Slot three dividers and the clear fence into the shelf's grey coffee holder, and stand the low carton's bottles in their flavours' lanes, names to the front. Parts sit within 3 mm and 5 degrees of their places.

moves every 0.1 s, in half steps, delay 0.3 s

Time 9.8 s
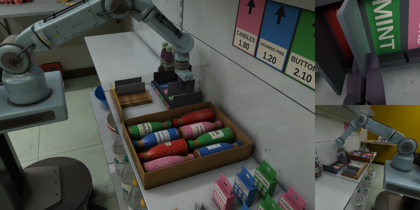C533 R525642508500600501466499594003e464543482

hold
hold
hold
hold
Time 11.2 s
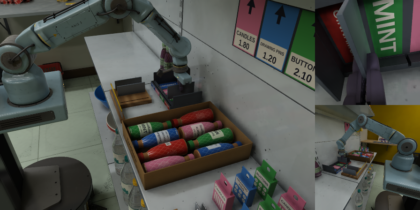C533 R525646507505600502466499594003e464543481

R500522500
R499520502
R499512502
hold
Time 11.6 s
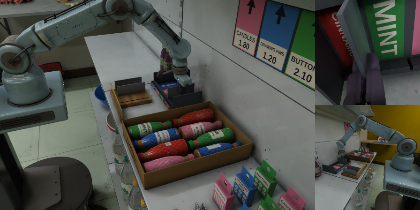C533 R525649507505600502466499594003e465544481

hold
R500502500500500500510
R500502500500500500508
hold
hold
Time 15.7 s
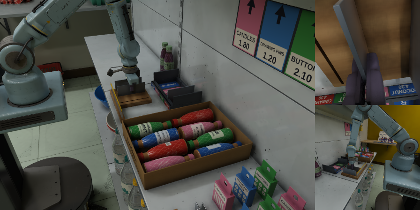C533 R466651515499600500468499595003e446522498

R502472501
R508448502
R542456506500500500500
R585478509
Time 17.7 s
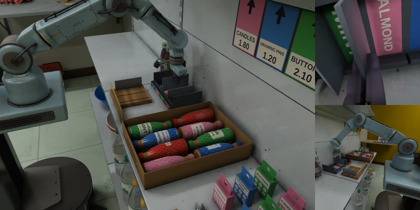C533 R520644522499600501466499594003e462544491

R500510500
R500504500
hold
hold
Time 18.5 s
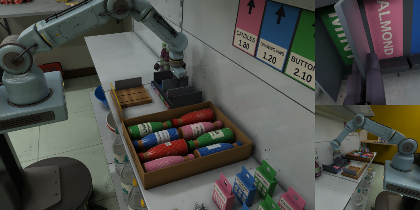C533 R520648523499600501466499594003e463546492

R500514500e502508501
Re500502500
hold
hold
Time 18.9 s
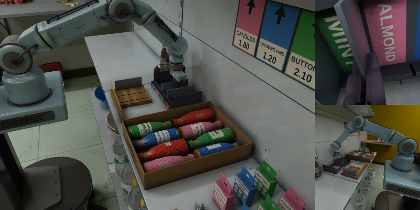C533 R520651523499600501466499594003e464549491

R500502500498500499510
R500502500498500499508
hold
R500500500
R499488502
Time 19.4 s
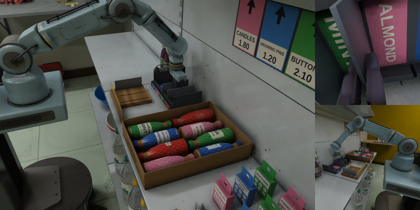C533 R520652523500600500466500594016e464549492

R498466504
R482448509500500500510
R453440512
R425446516
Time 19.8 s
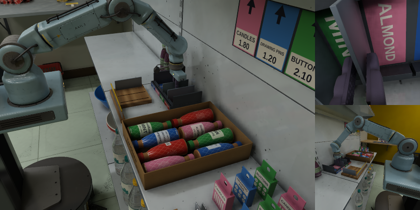C533 R520648523500600500466500594014e463547492

R405458519500502500500
R394468523
R392470524
R390470523
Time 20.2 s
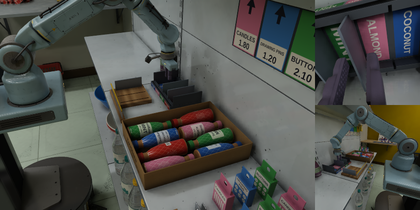C533 R507638526500600500466500594024e457535492

R393470522500502500500
R402474520
R418478517
R447486511
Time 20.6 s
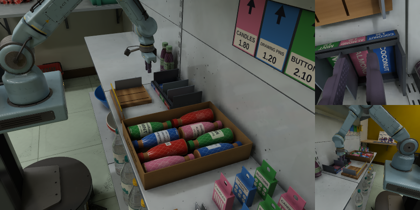C533 R483631530500600500467500594024e444519496

R478494504
hold
hold
hold
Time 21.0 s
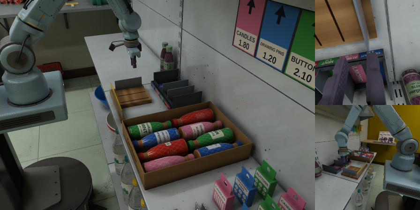C533 R468627533500600500468500595024e434510499

R487526495
R473552491502500501500
R470568489
R473568486
R485562490
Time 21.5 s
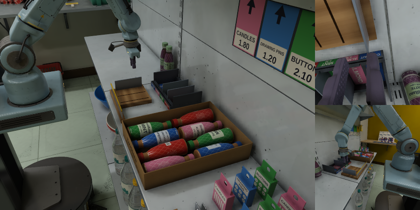C533 R466631533500600500468500595024e435512501

R495554493
R500544496
R500532496
R501516498
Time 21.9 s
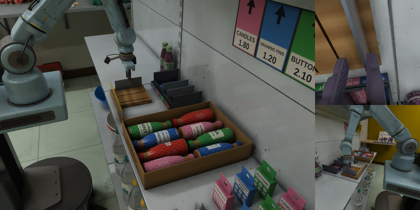C533 R461645530500600500468500595024e440520507

hold
hold
R500500500499500502476
hold
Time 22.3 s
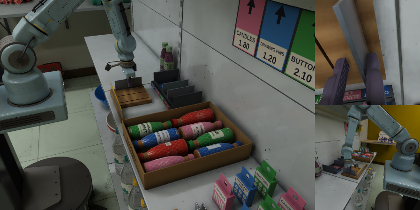C533 R461651530500600500468500595024e441523508

hold
hold
hold
hold
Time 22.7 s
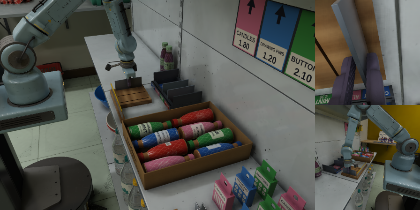C533 R462651530499600500468500595004e442523508

hold
hold
R500472500
R508450502
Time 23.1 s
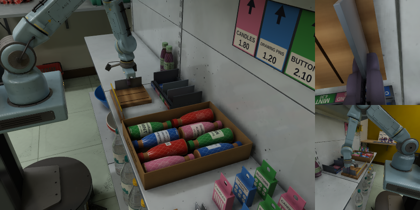C533 R462651529499600500468500595003e442523508

R544454507e505482464
R584476511e529512465
R610490513e543534473
R619494518501498498500e548546480
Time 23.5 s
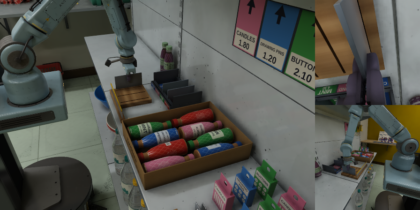C533 R465643530499600500468500595003e441519504

R622498517
R620500516
R609500515500498500500
R592500513
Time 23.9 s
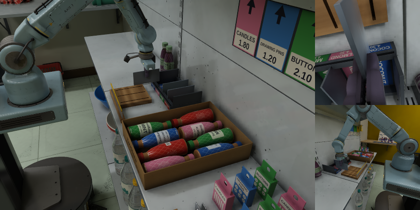C533 R491641534499600500467500594003e451528499

R571508511
R547516508
R523512503
hold
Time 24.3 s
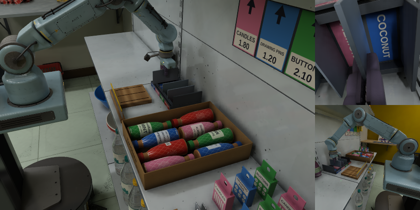C533 R511642537499600500466499594003e459542499

hold
hold
R499504502
R499510502
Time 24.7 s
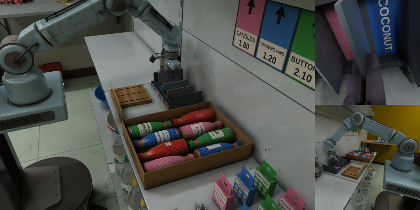C533 R514644537499600500466499594003e460545500

R499514502501500498500
R500516500
R500510500
hold
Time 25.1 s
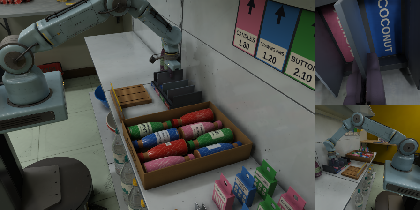C533 R514646538500600501466499594003e460546500

hold
hold
R500508500
R500518500
R500522500
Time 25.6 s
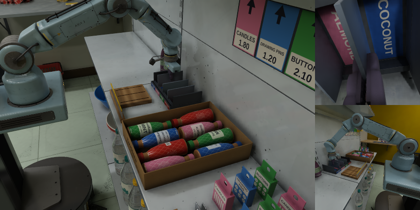C533 R514647538500600501466499594003e460547500

R500520500
R500512500
hold
hold
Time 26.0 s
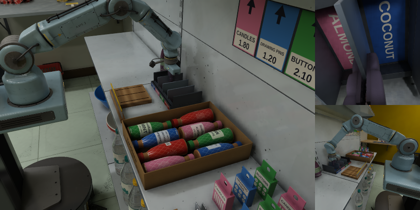C533 R514651538500600501466499594003e461549501

R498504499500500500510
R498504499500500500508
hold
hold
R499486502
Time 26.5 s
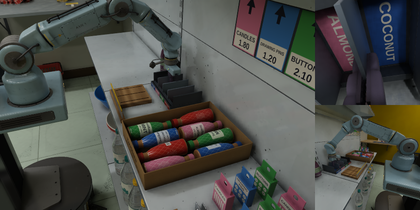C533 R514651538499600500466499594004e462550501

R500464504
R485448499499490502510
R463450485496474504500
R442460473493462510500
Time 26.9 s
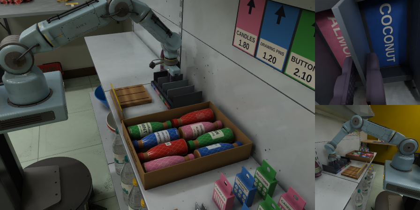C533 R514650538499600500466499594014e461548501

R430476466492452512500
R426488465490448511500
R424490464487446512500
R424488464487446512500e480460487
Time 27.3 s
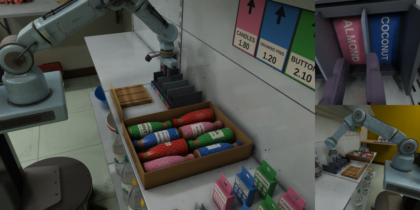C533 R506640535496600497450500587024e457538498

R425488462487448509500e476460490
R425488462487448507500
R423488466485446508500
R427488463484446505500
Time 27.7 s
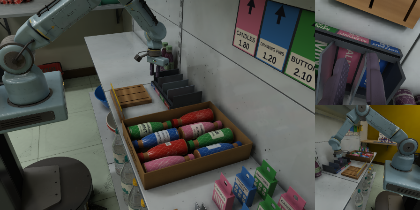C533 R490638527491599486420501560024e453529495

R429490464485448503500
R427488463485448503500
R429488464484448501500
R434488467485450499500
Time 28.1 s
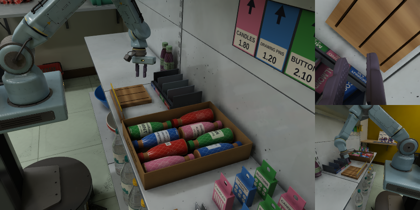C533 R471635517496596471402501518024e443517496

R437488470487454500500
R455492477489466499500
R480498490
R496500498
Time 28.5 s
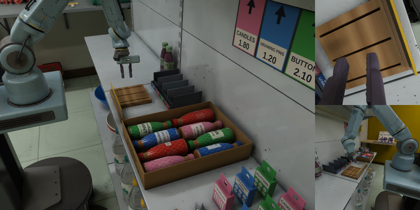C533 R456632509509592462402501478024e432510501

hold
hold
R488522483499500502500
R476544468
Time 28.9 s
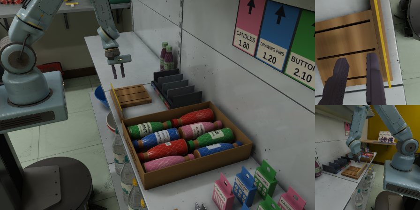C533 R452631507514591460405500468024e430509502

R475556465
R480558469502500501500
R487558482
R498550495
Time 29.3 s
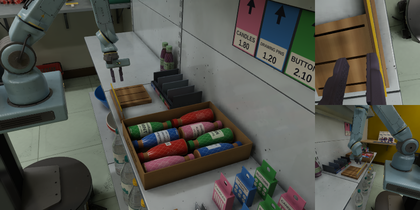C533 R449637503513591460405499468024e433513506

R504542502
R504532502
R502516501
hold
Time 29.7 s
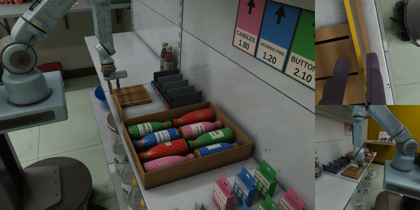C533 R446648499512591460405499468024e437520512

hold
R502500501500500500476
hold
R500500500
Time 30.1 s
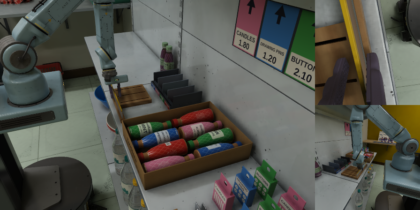C533 R447652499513591460405499468024e438524514

hold
hold
hold
hold
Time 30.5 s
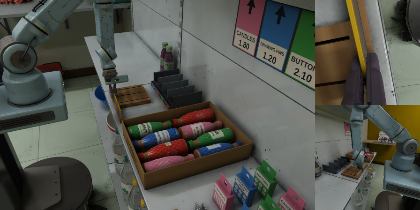C533 R447653500513591460405499468004e438524514

hold
R500474500
R507450504
R536450514
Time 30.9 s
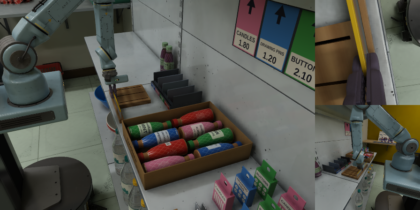C533 R447653500513591460405499468003e438524514

R571466527e515484454
R595474535e529504461
R608476539500498500500e531514471
R612478544e532522481
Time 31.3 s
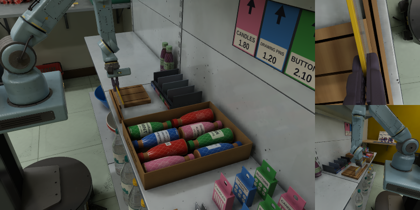C533 R453644502513591460405499468003e436518508

R612480544e532530489
R612478544e531536496
R609482542498498499500e533542501
R587500533e532546507
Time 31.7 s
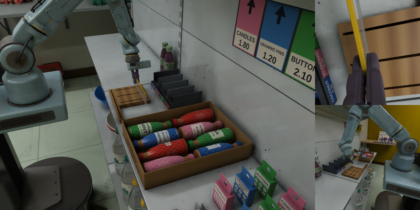C533 R479638512513591460406499467003e445522501

R560524524e529548514
R529544513
R509552505
R499536502
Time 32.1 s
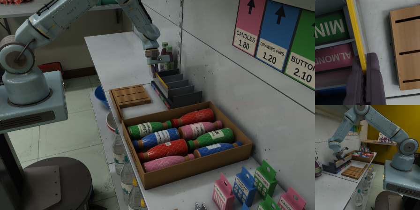C533 R498638520513591460406499467003e452532502

hold
hold
hold
hold
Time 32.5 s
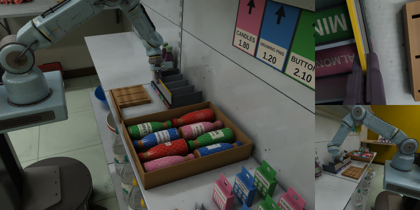C533 R500646521513591460406499466003e454537504

hold
R499500497
hold
R501498498
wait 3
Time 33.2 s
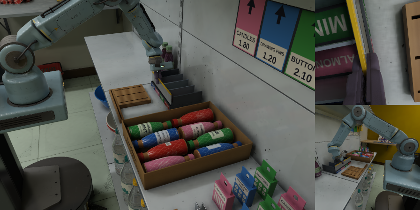C533 R500646520513591460406499466003e454537504

R499504502
R498510504501500498500
R499514502
R500514500
R500510500
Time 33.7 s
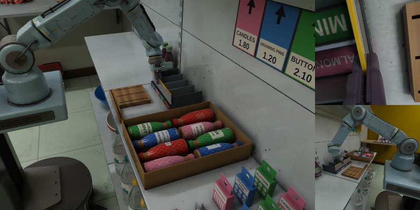C533 R499647521514591460406500466003e454538504

hold
hold
hold
R500510500
